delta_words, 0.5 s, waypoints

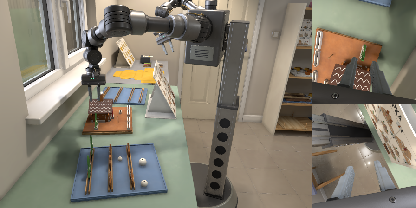R 103 295 1668, 38 84 -38, -83 49 26, 40. L -289 440 1114, 1 100 -8, -99 0 -14, 27. Base. Camera 636, 1 38 92, 100 -3 0

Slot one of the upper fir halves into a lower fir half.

R right 0 L right 22 down 66 near 189 tipnear 3 ccw 2 tipright 1 B500500500
